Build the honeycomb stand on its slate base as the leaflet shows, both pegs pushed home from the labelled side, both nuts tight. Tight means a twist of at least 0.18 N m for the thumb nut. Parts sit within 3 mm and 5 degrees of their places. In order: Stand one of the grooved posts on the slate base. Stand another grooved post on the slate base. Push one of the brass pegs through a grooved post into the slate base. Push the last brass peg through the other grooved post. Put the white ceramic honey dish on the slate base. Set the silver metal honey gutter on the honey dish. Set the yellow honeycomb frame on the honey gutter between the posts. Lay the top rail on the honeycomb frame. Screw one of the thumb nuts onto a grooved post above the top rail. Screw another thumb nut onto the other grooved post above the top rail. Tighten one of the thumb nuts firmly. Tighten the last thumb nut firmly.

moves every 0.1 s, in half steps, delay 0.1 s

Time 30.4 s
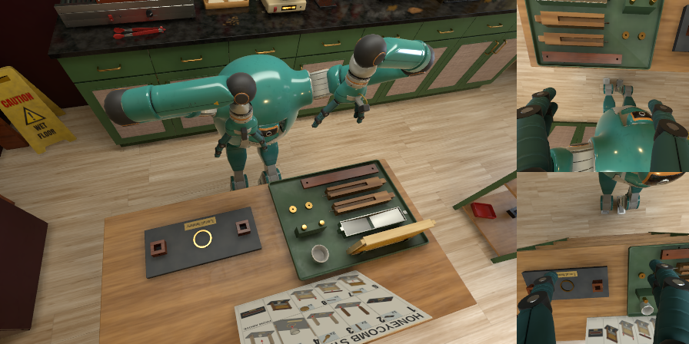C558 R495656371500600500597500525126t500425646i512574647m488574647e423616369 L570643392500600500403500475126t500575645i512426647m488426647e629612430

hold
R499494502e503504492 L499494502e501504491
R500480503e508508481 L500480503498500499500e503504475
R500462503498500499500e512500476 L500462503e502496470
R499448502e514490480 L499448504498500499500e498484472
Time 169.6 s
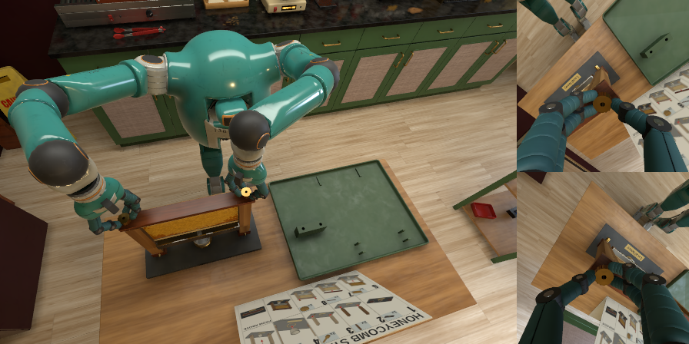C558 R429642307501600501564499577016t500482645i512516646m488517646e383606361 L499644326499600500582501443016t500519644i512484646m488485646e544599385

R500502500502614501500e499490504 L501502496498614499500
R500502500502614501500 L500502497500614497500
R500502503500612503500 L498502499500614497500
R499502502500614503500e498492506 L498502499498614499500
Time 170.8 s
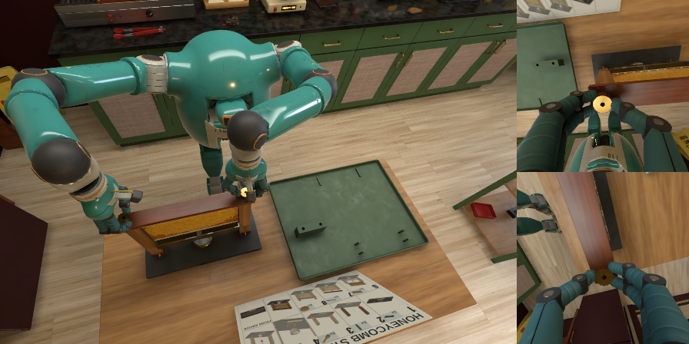C558 R429643308501600501494501400016t500483645i512516646m488517646e383601364 L499644326500600500400500499016t500519644i512485646m488485646e544606382

R503502500500614500500 L500502500500616500500e506498502
R500502500500614500500e501488506 L500502500500614500500
R500502500502614501500 L500502500500614500500e503496502
R501502498502614501500 L500502500500614500500
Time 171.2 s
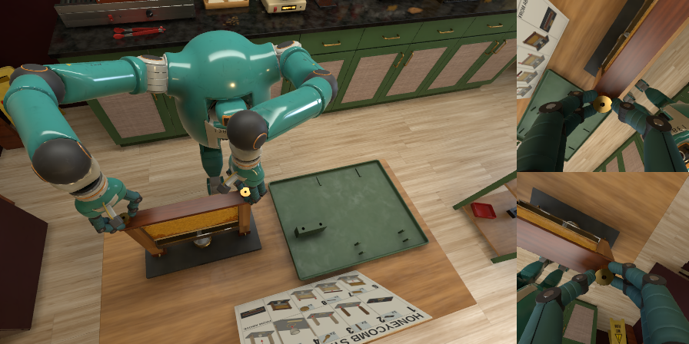C558 R430643307501600501422501438016t500482645i512516646m488517646e384599365 L499644327500600500433500574016t500519644i512485646m488485646e545606382

R501502498500612500500 L500502500500614500500
R501502498500612500500i500475488m500475488e503488507 L500502500500614500500
R501502498501614498500 L502502501500616500500
R501500498501606498500 L503502500500608500500
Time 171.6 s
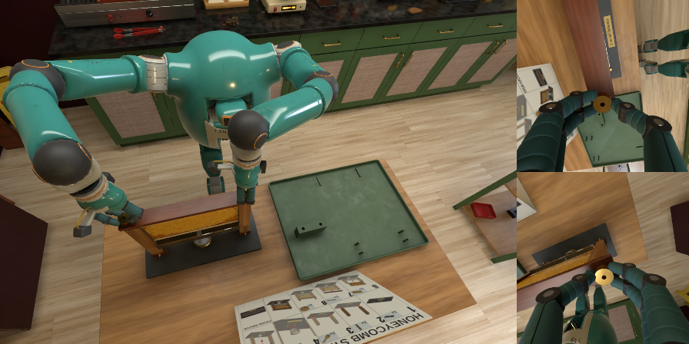C558 R430643307501600501401500516016t500483645i512516646m488517646e385597365 L499644327500600500510500599016t500519644i512485646m488485646e545607382

R501500498500568500500 L501502498500568500500
L500502500500526500500
hold
hold
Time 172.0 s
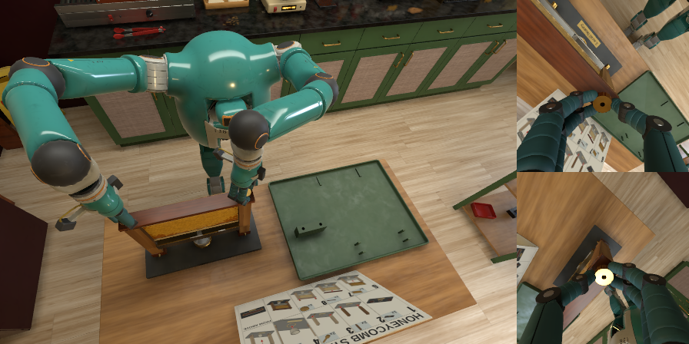C558 R429643307501600501416500554016t500482645i512516646m488517646e385596366 L499644327500600499550501587016t500519644i512485646m488485646e546608382

R502502501t500523490i500481492m500481492 Lt500478490i500518492m500518492
Rt500508497i500493498m500493498 Lt500492498i500507498m500506498
Rt500499500i500501500m500501500 Lt500501500i500499500m500499500
Rt500498500i500502500m500502500 Lt500502500i500498500m500498500
Rt500497500i500503500m500503500 Lt500503500i500497500m500497500
R502502501500494500500t500496500i500504500m500504500 L500502500500492500500t500504500i500497500m500497500
R500500500500454500500t500494500i500507500m500506500 L500500500500454500500t500505500i500494500m500492500
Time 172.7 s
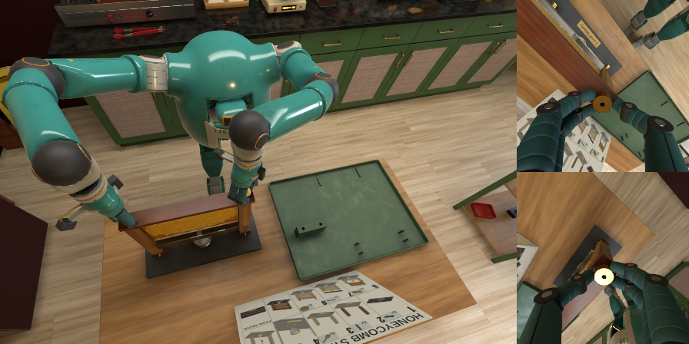C558 R430643307501600501416500554022t500479645i512519647m488519646e385596366 L499644327500600499550501587022t500522645i512481646m488482646e546608382

R500498500500412500500t500496500i500507500m500504500e500504497 L499498502500412500500t500503500m500494500
R499498502500392500500i500504500 L497498500502392501500e496478509
R500498503500388500500i500501500 L497498500502388501500
R499498502500388497500m500501500 L498494499499386502500
